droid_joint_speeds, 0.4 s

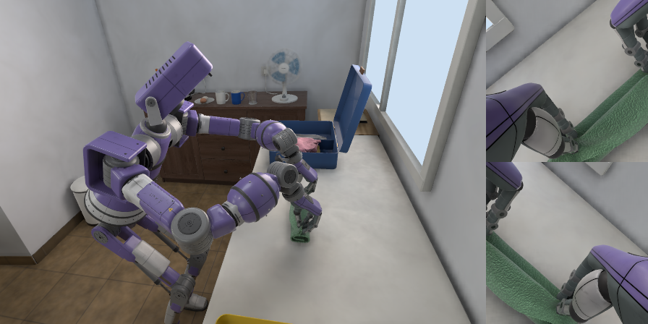R joints 103 30 -65 86 57 -81 38, 616 -90 50, -18 -2 -98, 96 22 -18, 0, tips 15 38 125, 21 51 126, 7 51 125, -13 47 121. L joints 104 29 -68 90 54 -84 50, 603 75 50, -18 -1 -98, -98 9 18, 0, tips 16 -37 126, 22 -52 126, 5 -51 125, -13 -47 121. Torso joints 341. Base. Camera 631 -801 690, -24 84 -49, 97 23 -7

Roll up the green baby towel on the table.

[0.00, 0.09, -0.06, 0.14, -0.11, 0.18, 0.10, 0.82, -0.012, -0.120, 0.050, 0.005, 0.095, 0.030, -0.002, 0.064, 0.016, -0.001, 0.055, 0.004, -0.04, 0.06, -0.02, 0.14, -0.20, 0.10, 0.09, 0.83, -0.013, 0.123, 0.049, 0.005, -0.098, 0.028, -0.003, -0.061, 0.012, -0.001, -0.047, 0.002, -0.004, 0.000, 0.000, 0.000]
